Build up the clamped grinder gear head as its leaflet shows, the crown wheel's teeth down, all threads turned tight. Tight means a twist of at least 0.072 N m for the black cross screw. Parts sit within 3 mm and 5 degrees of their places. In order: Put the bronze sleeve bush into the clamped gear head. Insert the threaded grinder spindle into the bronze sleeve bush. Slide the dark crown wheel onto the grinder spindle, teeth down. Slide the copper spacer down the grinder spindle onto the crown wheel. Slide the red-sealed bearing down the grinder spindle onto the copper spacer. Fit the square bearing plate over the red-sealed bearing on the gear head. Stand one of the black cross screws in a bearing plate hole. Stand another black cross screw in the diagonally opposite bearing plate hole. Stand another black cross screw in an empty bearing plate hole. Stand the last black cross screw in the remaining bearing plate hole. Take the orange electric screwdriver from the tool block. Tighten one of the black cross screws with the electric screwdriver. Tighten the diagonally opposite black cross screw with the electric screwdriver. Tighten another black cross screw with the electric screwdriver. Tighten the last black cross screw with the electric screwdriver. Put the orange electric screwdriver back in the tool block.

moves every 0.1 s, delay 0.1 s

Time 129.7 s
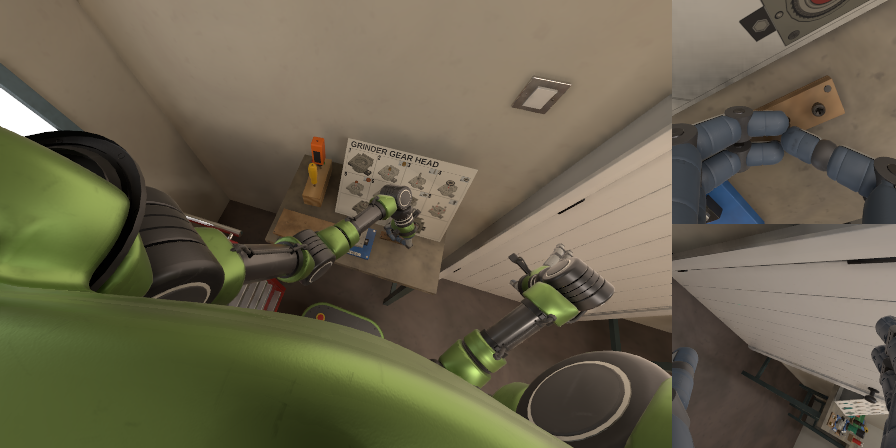C566 R634670290559564548550424541126t500425646i512574647m488574647e548654220 L554725332500600500564500423000t500507629i512494630m488493630e481645290 E520566

hold
L499498499i500501500m500501500
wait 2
Li500499500m500499500
Lt500504500i500496500m500496500
Lt500507500i500492500m500493500
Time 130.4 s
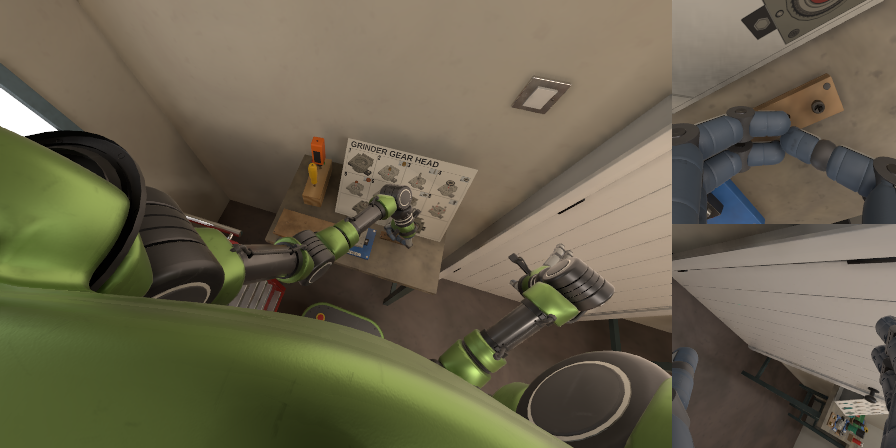C566 R634670290559564548550424541126t500425646i512574647m488574647e548654220 L554724332500600500564500423000t500506629i512495630m488494630e481645290 E520566

Lt500508500i500492500m500493500
hold
hold
L500499500
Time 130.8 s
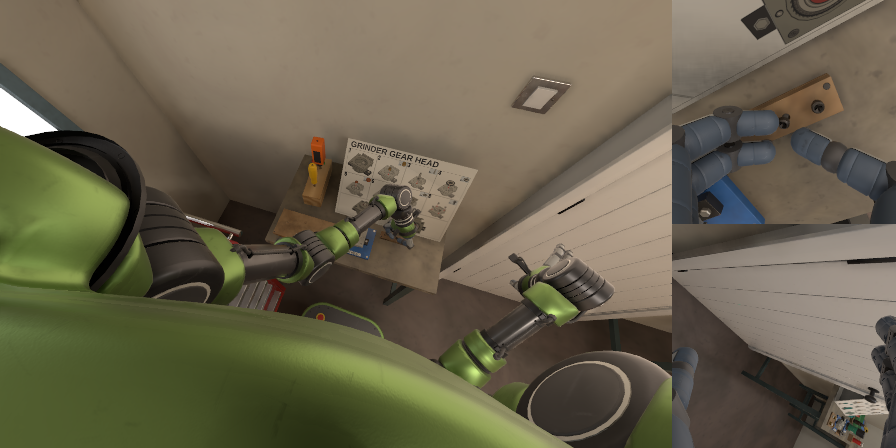C566 R634670290559564548550424541126t500425646i512574647m488574647e548654220 L554724332500600500564500423010t500514629i512487630m488487630e481645290 E520566

L501499502499499500500
L502497504498498499500
L502495504
L501494503499498499500
